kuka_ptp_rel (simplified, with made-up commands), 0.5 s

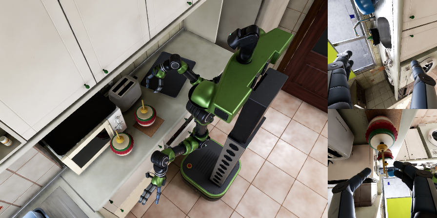R joints -30 18 121 11 -82 -130, 502 145 1188, -2 73 -69, -100 -2 0, 50, tips 0 -34 145, 12 33 146, -12 33 146. L joints 79 -10 135 -25 -100 4, 67 670 1102, -23 91 -33, -24 -39 -89, 126, tips 0 75 145, 12 -74 147, -12 -74 147. Torso joints 709. Base. Camera -185 769 2382, 37 -39 -84, -77 -63 -5

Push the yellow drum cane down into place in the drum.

R: PTP_REL {A1 -0.18, A2 0.33, A3 -0.14, A4 -0.59, A5 -0.71, A6 0.19}
R: GRIP(50.0)
